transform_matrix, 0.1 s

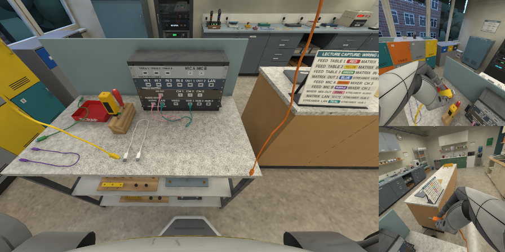R 444 -203 1422, 67 0 -74, 0 -100 0, 2, tips 16 35 135, 19 58 136, 7 49 68, -11 47 60. L 450 385 1421, 61 -28 -75, -41 -91 0, 8, tips 15 -31 135, 18 -61 136, 7 -48 68, -11 -47 60. Base. Head 0 48. Camera 132 -1 1410, 67 0 -74, 0 -100 0
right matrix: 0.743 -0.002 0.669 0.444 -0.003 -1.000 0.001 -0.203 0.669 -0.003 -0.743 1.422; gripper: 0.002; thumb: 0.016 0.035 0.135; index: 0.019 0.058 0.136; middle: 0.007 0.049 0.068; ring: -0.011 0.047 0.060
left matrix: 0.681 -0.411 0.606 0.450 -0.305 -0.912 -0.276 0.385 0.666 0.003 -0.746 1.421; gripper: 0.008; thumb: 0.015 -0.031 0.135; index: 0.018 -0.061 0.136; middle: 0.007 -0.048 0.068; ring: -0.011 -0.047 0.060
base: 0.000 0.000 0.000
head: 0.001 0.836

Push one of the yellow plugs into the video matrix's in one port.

right matrix: 0.743 -0.002 0.669 0.444 -0.003 -1.000 -0.001 -0.203 0.669 -0.001 -0.743 1.422; gripper: 0.000; thumb: 0.024 0.051 0.130; index: 0.021 0.042 0.130
left matrix: 0.681 -0.412 0.605 0.450 -0.304 -0.911 -0.278 0.386 0.666 0.005 -0.746 1.421; gripper: 0.000; thumb: 0.023 -0.047 0.131; index: 0.020 -0.045 0.130
base: 0.001 -0.011 0.000
head: 0.001 0.833
